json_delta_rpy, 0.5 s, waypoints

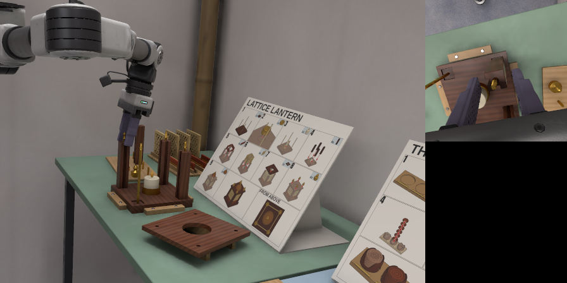R 539 -74 148, -21 -1 -98, -2 100 0, 41. Base. Camera 160 -1197 420, 48 85 -22, 88 -47 9

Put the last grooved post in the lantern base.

{"arm": {"position": {"x": 31.8, "y": 57.3, "z": 70.3}, "rotation": {"roll": 0.4, "pitch": -2.5, "yaw": -1.8}}, "base": {"forward": 0.2, "left": 0.1, "turn_left": 0.0}}
